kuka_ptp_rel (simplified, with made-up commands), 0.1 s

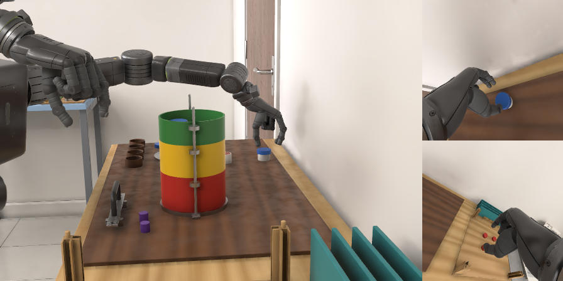R joints 132 69 -91 109 84 -70 33, 522 -303 301, 25 4 -97, 95 17 26, 28, tips 15 17 124, 15 77 126, 7 44 74, -10 40 66, -22 39 59. L joints 107 54 -106 59 71 -58 50, 655 526 64, -1 0 -100, -80 -60 1, 50, tips 15 -14 125, 23 -79 126, 7 -79 125, -10 -41 65, -22 -39 59. Torso joints 190. Base. Camera 948 -1037 456, -28 93 -24, 96 29 -2

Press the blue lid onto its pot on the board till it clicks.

R: PTP_REL {A1 0.10, A2 -0.02, A3 0.07, A4 -0.03, A5 0.07, A6 -0.10, A7 -0.03}
R: GRIP(28.5)
L: PTP_REL {A1 0.88, A2 -1.45, A3 -2.32, A4 -1.72, A5 0.28, A6 -0.63, A7 3.31}
L: GRIP(50.1)
